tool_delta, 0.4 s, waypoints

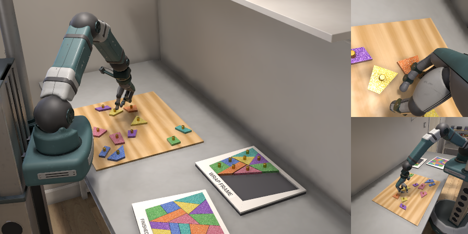R -269 931 1902, -29 94 -19, 52 32 79, 13, tips 18 14 125, 22 43 118, 5 40 64. Base. Camera 985, -2 46 89, 100 4 0

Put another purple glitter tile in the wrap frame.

R603517514502499490501t500500500i500500500m500500500 B500500500
